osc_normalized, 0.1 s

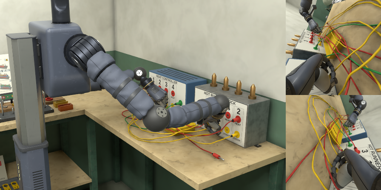R 613 -291 895, 43 0 -90, 1 100 0, 0, tips 17 39 107, 19 52 109, 6 45 62, -10 43 55, -22 42 50. L 587 104 893, 42 4 -91, -10 100 0, 0, tips 18 -39 106, 20 -51 108, 6 -45 64, -10 -43 57, -22 -42 52. Base. Camera -403 -1475 1542, 46 84 -29, 87 -49 0

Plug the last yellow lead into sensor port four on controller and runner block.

[0.022, -0.001, -0.008, 0.001, 0.020, -0.014, 1.00, 0.000, 0.000, 0.000, 0.000, 0.000, 0.000, 0.000, 0.000, 0.000, 0.000, 0.000, 0.000, 0.000, 0.000, 0.000, 0.024, 0.004, -0.001, -0.004, 0.049, -0.078, 1.00, 0.000, 0.000, 0.000, 0.000, 0.000, 0.000, 0.000, 0.000, 0.000, 0.000, 0.000, 0.000, 0.000, 0.000, 0.000, 0.000, 0.000, 0.000]
